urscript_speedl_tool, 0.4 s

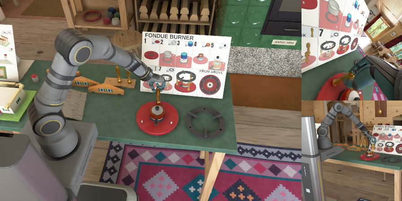R 10 827 816, 0 100 0, 99 0 11, 9, tips 13 24 104, 13 53 105, 6 37 54. Base. Camera 936, -2 74 67, 100 3 0

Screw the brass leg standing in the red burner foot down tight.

speedl(in_tool([0.000, 0.000, -0.001, 0.01, 0.01, 1.73]), a=5)
rq_move(255)
set_thumb([0.000, 0.000, 0.000])
set_index([0.000, 0.000, 0.000])
set_middle([0.000, 0.000, 0.000])
set_base([0.000, 0.000, 0.000])
